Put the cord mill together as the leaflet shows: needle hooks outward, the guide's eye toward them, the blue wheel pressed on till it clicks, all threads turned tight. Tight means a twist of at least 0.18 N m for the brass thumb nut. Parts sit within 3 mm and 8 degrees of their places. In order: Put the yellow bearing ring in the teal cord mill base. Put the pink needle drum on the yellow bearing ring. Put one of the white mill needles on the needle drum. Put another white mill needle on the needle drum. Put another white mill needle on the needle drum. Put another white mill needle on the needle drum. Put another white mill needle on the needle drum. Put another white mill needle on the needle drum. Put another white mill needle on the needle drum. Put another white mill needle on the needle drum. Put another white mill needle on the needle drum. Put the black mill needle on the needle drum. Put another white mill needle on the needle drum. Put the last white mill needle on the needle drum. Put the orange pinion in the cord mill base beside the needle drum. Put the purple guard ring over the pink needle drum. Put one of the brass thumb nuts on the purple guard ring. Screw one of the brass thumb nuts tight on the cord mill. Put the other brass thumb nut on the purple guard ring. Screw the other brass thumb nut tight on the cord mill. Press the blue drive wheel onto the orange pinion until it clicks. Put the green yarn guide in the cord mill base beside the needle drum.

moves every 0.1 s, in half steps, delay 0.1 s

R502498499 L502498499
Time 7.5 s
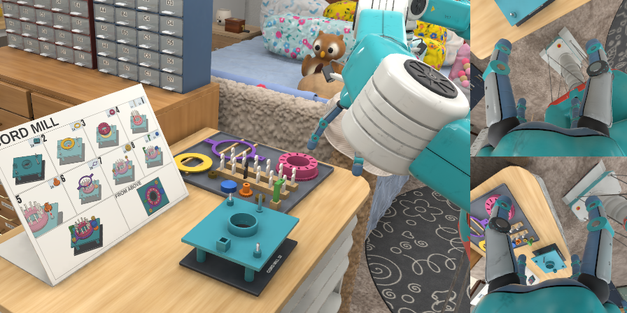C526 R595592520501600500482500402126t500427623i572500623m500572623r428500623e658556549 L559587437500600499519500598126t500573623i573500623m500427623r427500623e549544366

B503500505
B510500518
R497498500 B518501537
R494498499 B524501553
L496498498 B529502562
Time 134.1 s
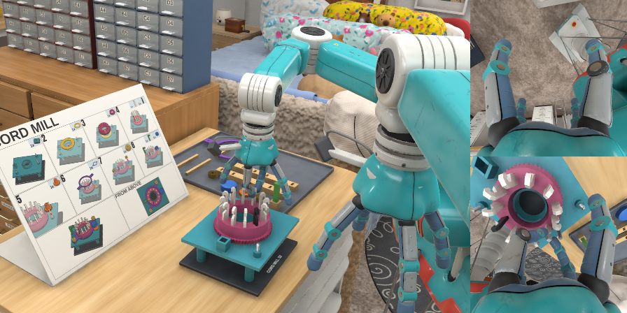C526 R521629472503600504547495588010t500489623i575500622m500512623r424500622e549570536 L549585361501600500490500600126t500573623i573500623m500427623r427500623e559545291

Rt500496500m500504500
Rt500491500i509500495m500509500r490500495
Ri514500492r487500493
Rr487500492
Ri513500492r491500494
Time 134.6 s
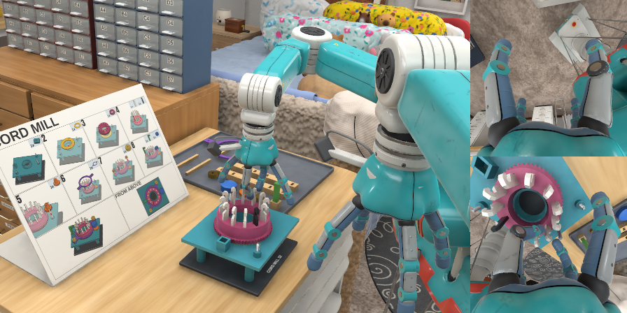C526 R521629472503600504547495588026t500480623i584500617m500520623r415500618e549570536 L549585361501600500490500600126t500573623i573500623m500427623r427500623e559545291

R500494500i509500494r493500494
R500480500i507500495r493500494
R501466508500494500500i503500497
R501466539498476501500r495500496
R500478574498456501500i501500499
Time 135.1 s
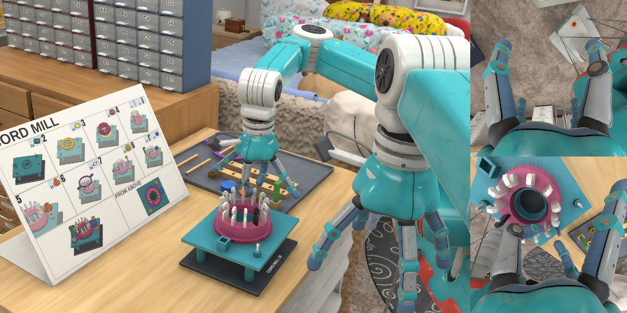C526 R521625474503600504543495590029t500479623i595500610m500521623r408500613e553567538 L549585361501600500490500600126t500573623i573500623m500427623r427500623e559545291

R500504601498440501500
R499528615496430501500i502500498
R499540621496426501500i503500497
R499540621498426501500
R499544615498430501500i502500498
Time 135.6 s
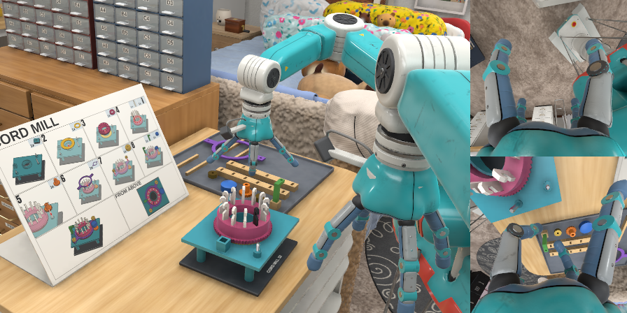C526 R520630503501600502485498599029t500479623i593500611m500522623r404500609e575562549 L549585361501600500490500600126t500573623i573500623m500427623r427500623e559545291

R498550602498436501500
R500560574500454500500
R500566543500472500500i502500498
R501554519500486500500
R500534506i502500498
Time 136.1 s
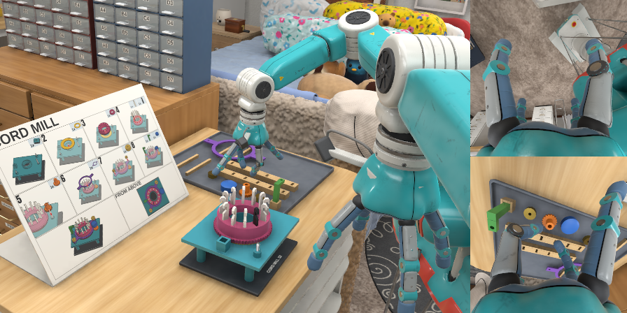C526 R519646523500600500445500583029t500479623i592500612m500522623r404500609e580564551 L549585361501600500490500600126t500573623i573500623m500427623r427500623e559545291

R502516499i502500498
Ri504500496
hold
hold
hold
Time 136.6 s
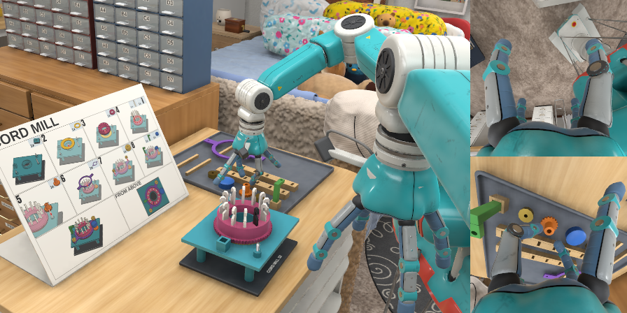C526 R519650523500600500444500583029t500479623i592500612m500522623r404500609e579565551 L549585361500600500490500600126t500573623i573500623m500427623r427500623e559545291

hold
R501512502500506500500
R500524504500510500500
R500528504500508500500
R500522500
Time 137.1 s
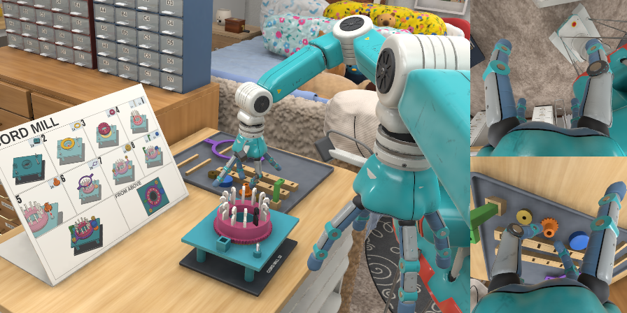C526 R519653523500600500448500585029t500479623i592500612m500522623r404500609e578567551 L549585361500600500490500600126t500573623i573500623m500427623r427500623e559545291

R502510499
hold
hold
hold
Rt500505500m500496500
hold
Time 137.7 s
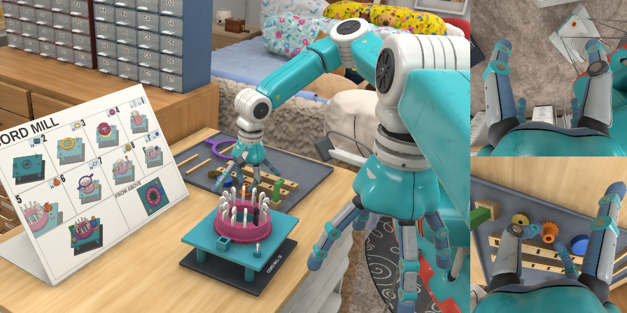C526 R519656523500600500449500586028t500479623i592500612m500521623r404500609e577568551 L549585361501600500490500600126t500573623i573500623m500427623r427500623e559545291

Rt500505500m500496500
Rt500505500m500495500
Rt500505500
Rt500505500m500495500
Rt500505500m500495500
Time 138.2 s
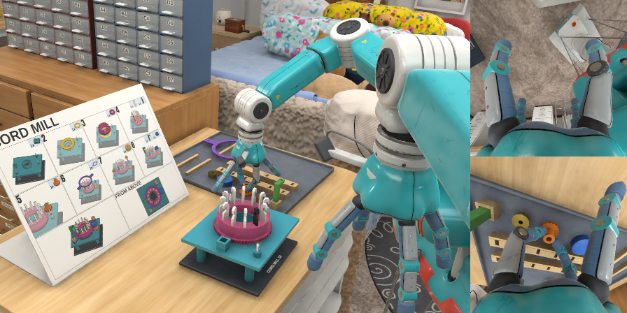C526 R519656523500600500449500586015t500487623i592500612m500516623r404500609e577568551 L549585361501600500490500600126t500573623i573500623m500427623r427500623e559545291

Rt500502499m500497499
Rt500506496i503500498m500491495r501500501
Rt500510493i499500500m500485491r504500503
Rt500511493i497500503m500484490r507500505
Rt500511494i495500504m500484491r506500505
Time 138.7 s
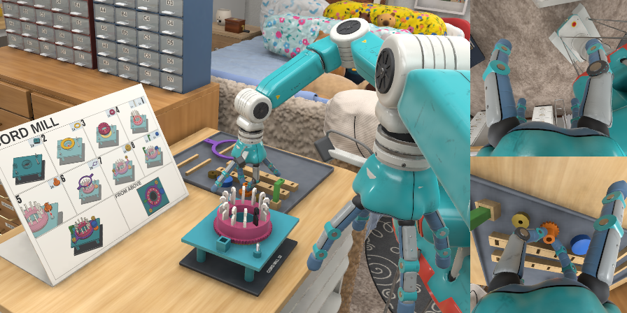C526 R519656523500600500449500586012t500488622i591500613m500514622r408500612e577568551 L549585361501600500490500600126t500573623i573500623m500427623r427500623e559545291

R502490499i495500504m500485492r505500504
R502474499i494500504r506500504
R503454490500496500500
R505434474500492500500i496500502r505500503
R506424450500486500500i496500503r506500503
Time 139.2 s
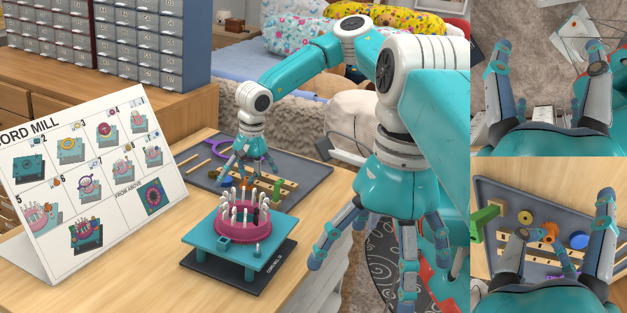C526 R519647521500600500446500584012t500488622i584500618m500513622r416500617e579564551 L549585361501600500490500600126t500573623i573500623m500427623r427500623e559545291

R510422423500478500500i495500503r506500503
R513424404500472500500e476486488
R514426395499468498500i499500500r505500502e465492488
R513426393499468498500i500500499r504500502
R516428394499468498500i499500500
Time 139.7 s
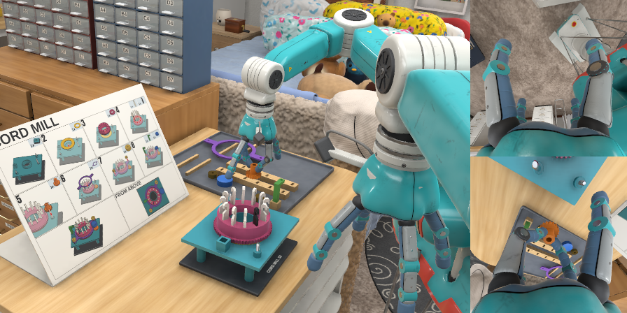C526 R523627496500600500426500567012t500488622i580500620m500513622r423500621e572562548 L549585361501600500490500600126t500573623i573500623m500427623r427500623e559546291

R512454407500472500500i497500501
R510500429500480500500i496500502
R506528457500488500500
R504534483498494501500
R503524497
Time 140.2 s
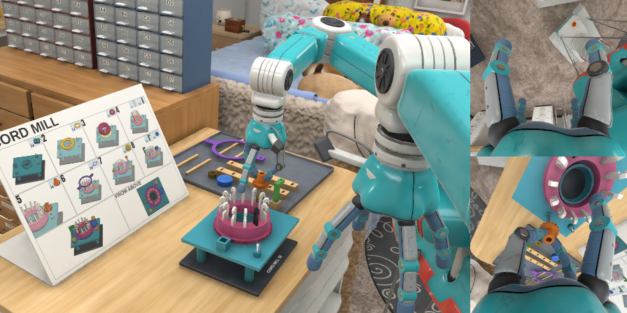C526 R525626480500600500416500554012t500488622i576500622m500513622r425500622e560566543 L549585361501600500490500600126t500573623i573500623m500427623r427500623e559546291

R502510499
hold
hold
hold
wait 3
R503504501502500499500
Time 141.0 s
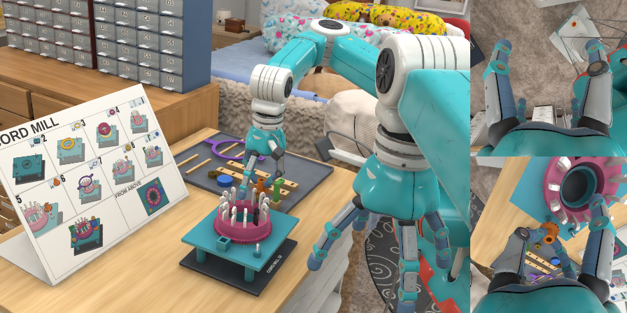C526 R525628480500600500416500554012t500488622i576500622m500513622r425500622e560567543 L549585361501600500490500600126t500573623i573500623m500427623r427500623e559546291

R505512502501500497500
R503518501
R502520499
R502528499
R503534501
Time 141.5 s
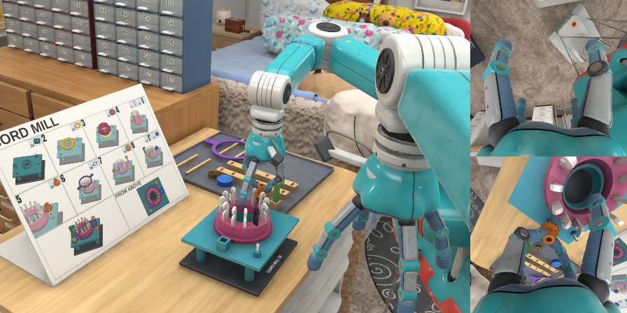C526 R525633480501600500416501554012t500488622i576500622m500513622r425500622e559570543 L549585361501600500490500600126t500573623i573500623m500427623r427500623e559546291

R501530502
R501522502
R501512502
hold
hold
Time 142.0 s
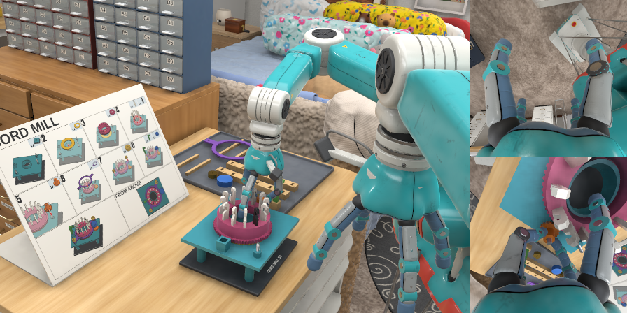C526 R525639480501600500416501554012t500488623i576500622m500513622r425500622e559572543 L549585361500600500490500600126t500573623i573500623m500427623r427500623e559546291

hold
Rt500506497m500492496
Rt500501500m500499500
Rt500498500m500502500
Rt500497500m500503500
R502498499t500496500m500504500
R502498499t500493500i506500497m500506500r494500497
